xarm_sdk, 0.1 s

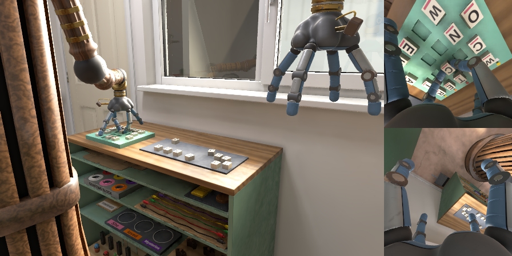R 416 -417 320, 0 0 -100, 0 100 0, 195, tips 0 -110 179, 109 0 179, 0 109 179, -109 0 179. L 480 598 42, 0 0 -100, -18 98 0, 23, tips 0 22 179, 137 0 165, 0 -21 179, -137 0 165. Base. Camera -180 -648 419, 66 70 -26, 73 -69 -1
right.set_servo_cartesian([415.6, -417.0, 319.6, 179.9, -0.1, 180.0])
right.set_gripper_position(850)
right.move_thumb(0.0, -109.6, 178.9)
right.move_index(109.4, 0.0, 179.0)
right.move_middle(0.0, 109.4, 179.0)
right.move_ring(-109.4, 0.0, 179.0)
left.set_servo_cartesian([480.4, 597.9, 41.9, 179.8, -0.2, -169.5])
left.set_gripper_position(99)
left.move_thumb(0.0, 21.6, 178.7)
left.move_index(136.9, 0.0, 165.0)
left.move_middle(-0.1, -20.8, 178.8)
left.move_ring(-136.5, 0.0, 165.0)
base.move(0.0, 0.0, 0.0)

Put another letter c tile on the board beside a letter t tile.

left.set_servo_cartesian([480.9, 598.2, 41.0, 179.8, -0.2, -169.5])
left.set_gripper_position(92)
left.move_index(136.6, 0.0, 165.3)
left.move_ring(-136.7, 0.0, 164.9)
base.move(-0.1, -0.1, 0.0)
